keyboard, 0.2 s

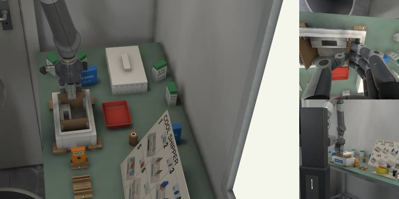R -237 1286 1374, -2 100 9, -19 -10 98, 0, tips 0 -12 175, 30 10 178, 0 10 178, -30 10 178. Base. Camera 1394, 3 69 72, 100 -4 0

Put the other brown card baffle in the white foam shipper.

> f7
